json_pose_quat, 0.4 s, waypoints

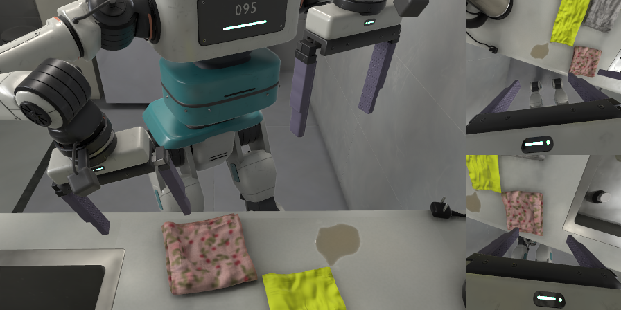R 368 -309 89, -3 28 -96, -37 -89 -25, 128. L 441 -9 236, 0 0 -100, 0 -100 0, 128. Camera 791 -388 551, -67 39 -63, 48 88 2
{"right": {"position": [0.368, -0.309, 0.089], "rotation": [0.136, -0.972, 0.186, 0.043], "gripper": 0.128}, "left": {"position": [0.441, -0.009, 0.236], "rotation": [0.000, 1.000, 0.001, 0.000], "gripper": 0.128}}

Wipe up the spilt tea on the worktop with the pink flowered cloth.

{"right": {"position": [0.401, -0.243, 0.069], "rotation": [0.064, -0.986, 0.148, 0.033]}}
